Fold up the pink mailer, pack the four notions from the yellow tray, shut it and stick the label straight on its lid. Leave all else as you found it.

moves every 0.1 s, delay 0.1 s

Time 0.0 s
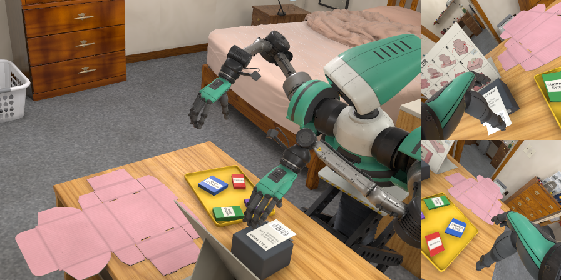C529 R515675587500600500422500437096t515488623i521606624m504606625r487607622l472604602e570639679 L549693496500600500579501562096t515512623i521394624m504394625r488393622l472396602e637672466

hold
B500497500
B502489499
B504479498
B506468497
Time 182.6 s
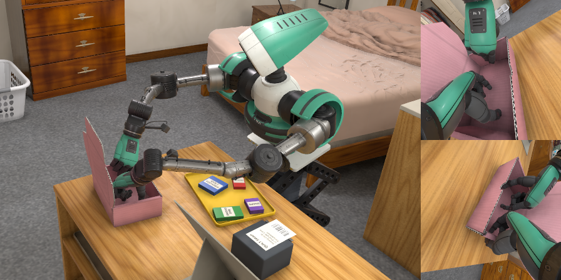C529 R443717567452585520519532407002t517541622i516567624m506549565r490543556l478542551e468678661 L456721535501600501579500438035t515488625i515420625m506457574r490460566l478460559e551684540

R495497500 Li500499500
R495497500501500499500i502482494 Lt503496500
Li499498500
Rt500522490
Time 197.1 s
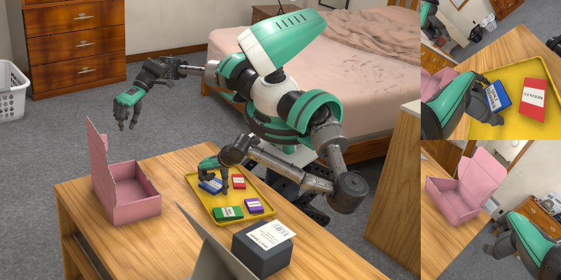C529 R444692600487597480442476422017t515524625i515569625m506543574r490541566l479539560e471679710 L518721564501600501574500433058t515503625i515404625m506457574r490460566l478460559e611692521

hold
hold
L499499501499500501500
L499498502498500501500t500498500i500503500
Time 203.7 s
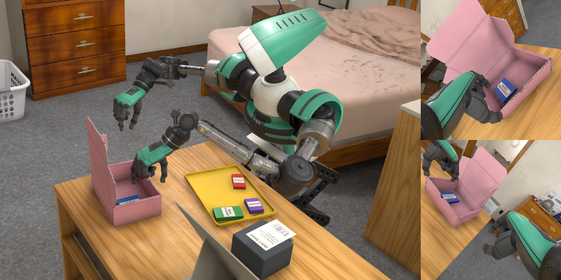C529 R444691600487597479442476422017t515524625i515569625m506543574r490541566l479539560e471679710 L470699534497600495598504520045t515494625i515412626m506457575r490460566l479461559e571683526

L534499504498519500500t500499500i500501500r500500499
L534498504498519500500t500497500i500502500
L534498504498520501500t499500500i500499500r500500501
L534499503497520501500m500500501
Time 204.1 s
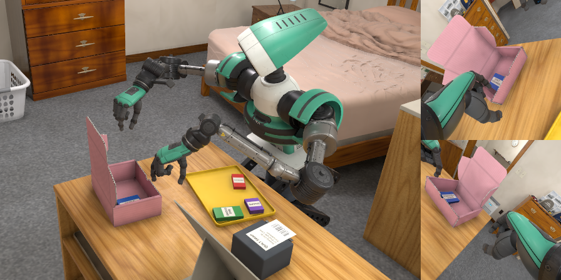C529 R444691600487597479442476422017t515524625i515569625m506543574r490541566l479539560e471679710 L484698535494599492600506494040t515491625i515415626m506457574r490460566l479461559e585685521

L531500502497520501500t500501500
L527501500498519500500e527497497
L525501498498519501500
L524501497498519501500
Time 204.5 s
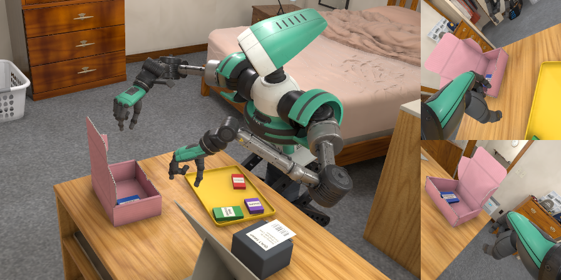C529 R444691600487597479442476422017t515524625i515569625m506543574r490541566l479539560e471679710 L496698535490599490594506467041t515492625i515414626m506457575r490460567l479461559e597685519

L524501498498520501500
L524501498498520501500
L524502498497519501500
L524502497497519500500
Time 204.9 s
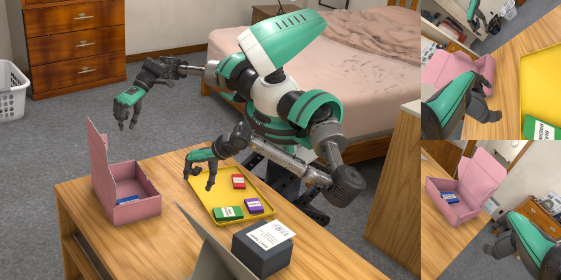C529 R444691600487597479442476422017t515524625i515569625m506543574r490541566l479539560e471679710 L505698534484598490581507442041t515492625i515414626m506457575r490460567l479461559e606685519

L524501497497519500500
L523501497498519501500
L524501498498519501500
L524501498497519500500
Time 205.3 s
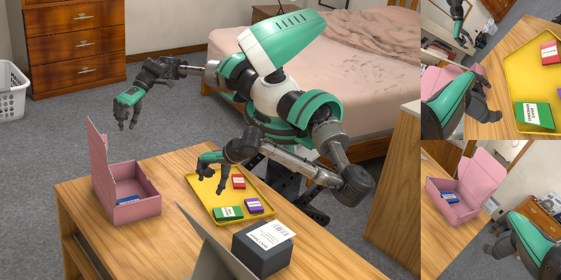C529 R444691600487597479442476422017t515524625i515569625m506543574r490541566l479539560e471679710 L515699533480598490563505422041t515492625i515414626m506457575r490460567l479461559e613684520

L523501497497519500500
L523501497497519501500
L524501497497519501500
L523501497497518500500
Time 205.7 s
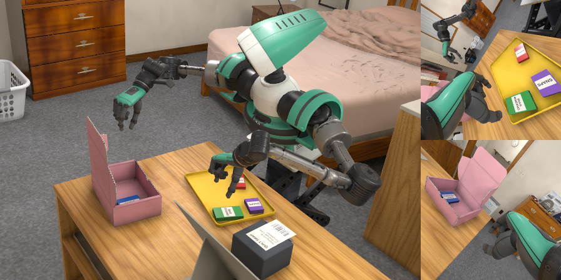C529 R444691600487597479442476422017t515524625i515569625m506543574r490541566l479539560e471679710 L524699531476597492539502408041t515492625i515414626m506457575r490460567l479461559e618683521

L514501498499512500500
hold
hold
hold
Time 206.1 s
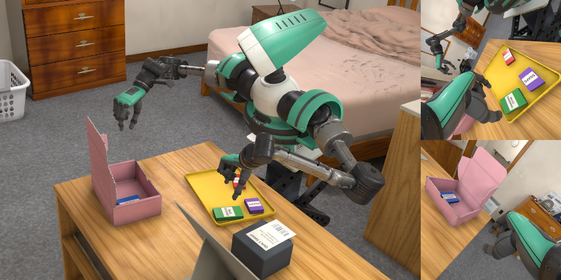C529 R444691600487597479442476422017t515524625i515569625m506543574r490541566l479539560e471679710 L529700531474596494526501403041t515492625i515414626m506457575r490460567l479461559e620683521

L500519500500503500500e503500501
L499537500500506500500
L499542500500505500500
L499533500500503500500
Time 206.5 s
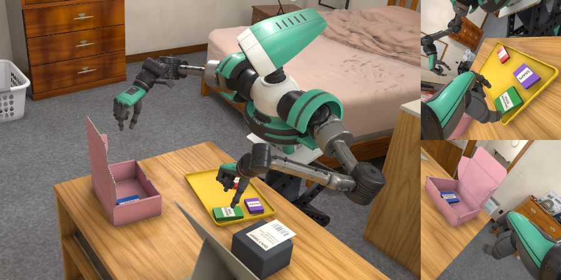C529 R444691600487597479442476422017t515524625i515569625m506543574r490541566l479539560e471679710 L529709531474597495521500402041t515492625i515414626m506457575r490460567l479461559e621683521

L500519500
hold
hold
hold
hold
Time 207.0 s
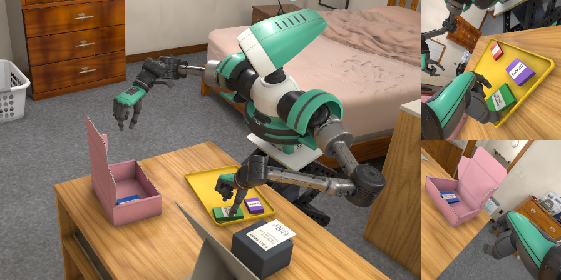C529 R444691600487597479442476422017t515524625i515569625m506543574r490541566l479539560e471679710 L528716531474597495520500402041t515492625i515414626m506457575r490460567l479461559e622685522

L500501500
L500502500
L500503500
L500503500
L500503501
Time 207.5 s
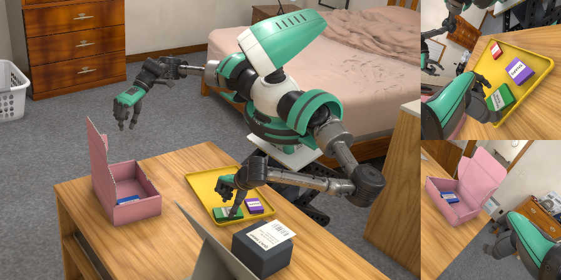C529 R444691600487597479442476422017t515524625i515569625m506543574r490541566l479539560e471679710 L528717530474597495520500402041t515492625i515414626m506457575r490460567l479461559e622685522

L500503501
L500503500
L500503500
L500503500
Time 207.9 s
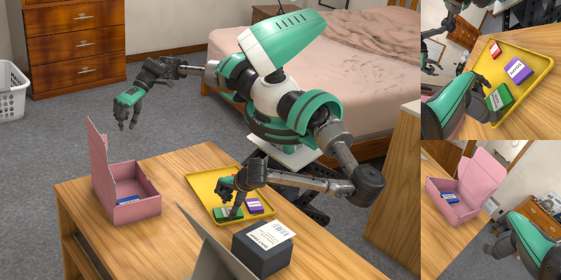C529 R444691600487597479442476422017t515524625i515569625m506543574r490541566l479539560e471679710 L528719531474597495520500402041t515492625i515414626m506457575r490460567l479461559e622686522

L501503500
hold
L500500500
L500499500
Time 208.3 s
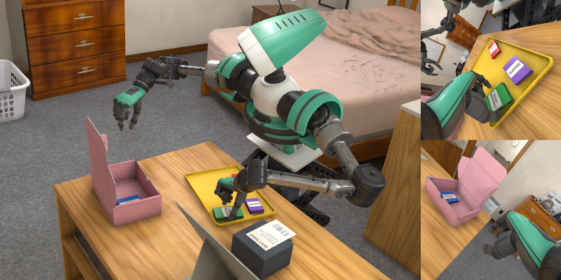C529 R444691600487597479442476422017t515524625i515569625m506543574r490541566l479539560e471679710 L529720531474596495520500402040t515491625i515414626m506457575r490460567l479461559e622686522

Lt500502500
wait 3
Lt500502499
L500499499
L500499500499500500500
L499499505
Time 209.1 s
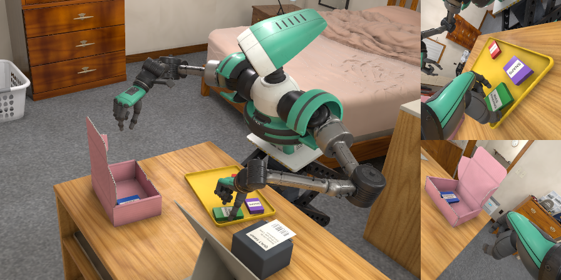C529 R444691600487597479442476422017t515524625i515569625m506543574r490541566l479539560e471679710 L528719531474597495520500402041t515492624i515414626m506457575r490460567l479461559e622686522

L498501510
L499501505t500499501
L501500497
hold
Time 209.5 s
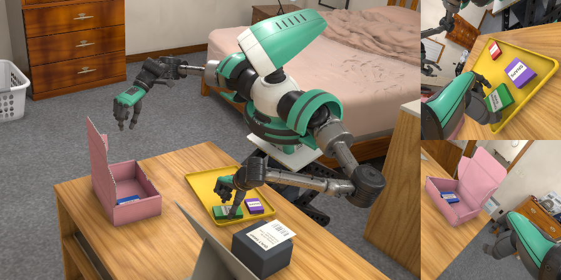C529 R444691600487597479442476422017t515524625i515569625m506543574r490541566l479539560e471679710 L528720533474596494520499402043t515493624i515414626m506457575r490460567l479461559e622686522

L501500498
hold
hold
hold
L500502500
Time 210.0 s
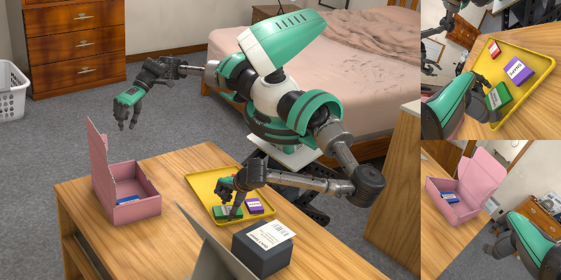C529 R444691600487597479442476422017t515524625i515569625m506543574r490541566l479539560e471679710 L528720531474596494520500402041t515492625i515414626m506457575r490460567l479461559e622686522

L500504500
L500506500
L500506500
L500500500t500501500
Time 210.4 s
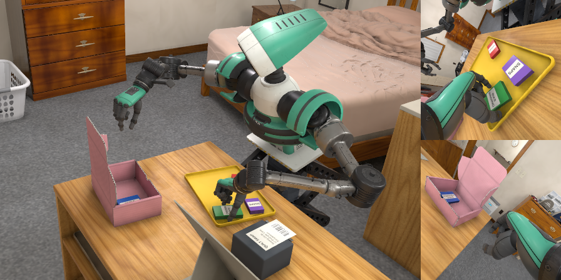C529 R444691600487597479442476422017t515524625i515569625m506543574r490541566l479539560e471679710 L528721531474596495520500402042t515492625i515414626m506457575r490460567l479461559e623686522

Lt501497500i501504500m500500499r500500499
Lt501491500i501510500m500500497r500500497l500500498
Lt501487499i501514499
Lt501488499m500500497r500500497l500500497
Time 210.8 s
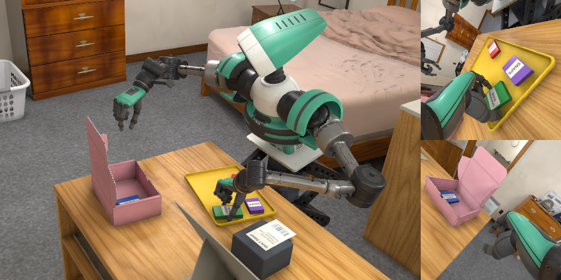C529 R444691600487597479442476422017t515524625i515569625m506543574r490541566l479539560e471679710 L528721531474596495520500402034t515487625i515420626m506457573r490460565l479461558e622686522

Lt501487498i501512498m500500497r500500497
L500500500t500489499i501511499m500500497r500500497l501500498
L500499500500500499500t500494499i500507499m500500497r500500497l501499498
L500498500t500496500i500506500m500500497r500500497l500499498
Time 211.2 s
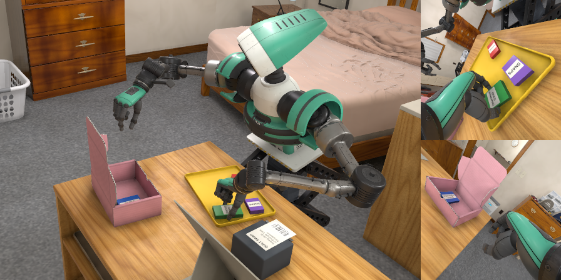C529 R444691600487597479442476422017t515524625i515569625m506543574r490541566l479539560e471679710 L528721531474596494520500402029t515483624i515423625m506456569r490460561l479461556e622686522

Lt501490499i501511499m500500497l500500498
Lt501486498i502514498m500500497r500499498l500500498
hold
Lt501484497i502515497m500499498r499499498l500499498
